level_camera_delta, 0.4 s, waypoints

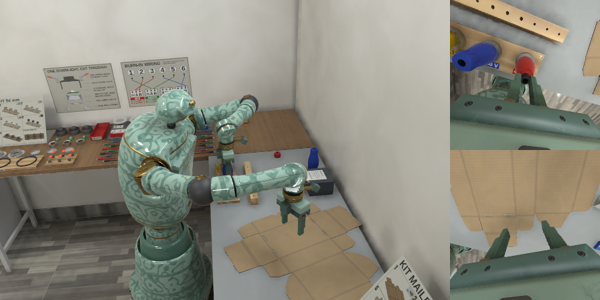R 177 864 970, 1 100 0, 58 0 -81, 66. L -44 901 1394, -1 100 1, 15 1 -99, 17. Base. Camera 1045, -3 49 87, 100 6 0

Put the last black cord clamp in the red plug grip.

R500500500 L500501500500500500531 B500500500
